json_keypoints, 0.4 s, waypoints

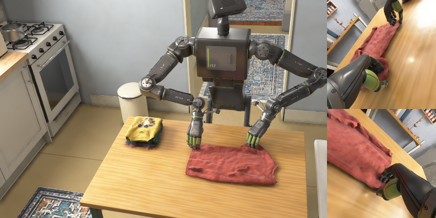R 424 -68 16, 5 0 -100, 100 0 5, 26, tips 15 27 124, 21 67 126, 4 67 125, -12 68 122, -27 69 110. L 358 213 18, 3 -4 -100, -79 61 -5, 30, tips 15 -24 125, 21 -69 125, 4 -69 125, -13 -70 121, -27 -72 109. Base. Camera 1966 312 1352, -78 -28 -56, -28 96 -9
{"right": {"points": [418.3, -67.7, 135.9, 401.6, -67.9, 14.9, 447.1, -67.9, 17.2], "thumb": [15.0, 26.7, 124.5], "index": [21.1, 67.2, 125.6], "middle": [3.7, 67.3, 125.5], "ring": [-12.3, 67.6, 122.0], "little": [-27.3, 69.5, 109.6]}, "left": {"points": [354.3, 217.9, 137.6, 337.9, 228.1, 16.5, 377.3, 197.5, 19.0], "thumb": [15.0, -24.3, 124.6], "index": [20.6, -69.3, 125.2], "middle": [3.8, -69.3, 125.3], "ring": [-12.6, -69.9, 121.5], "little": [-27.2, -71.9, 109.2]}, "base": [0.0, 0.0, 0.000]}

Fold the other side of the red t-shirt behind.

{"right": {"points": [423.4, -68.6, 134.1, 413.2, -68.9, 13.4, 445.6, -68.9, 15.0], "thumb": [14.9, 33.2, 124.8], "index": [21.1, 58.6, 125.7], "middle": [3.7, 59.1, 125.5], "ring": [-12.3, 58.9, 122.1], "little": [-27.4, 61.3, 109.7]}, "left": {"points": [356.6, 216.5, 137.4, 345.3, 222.6, 16.7, 374.3, 200.0, 18.5], "thumb": [15.0, -32.3, 124.6], "index": [20.6, -62.6, 125.3], "middle": [3.8, -62.2, 125.4], "ring": [-12.6, -62.7, 121.6], "little": [-27.3, -64.7, 109.3]}}
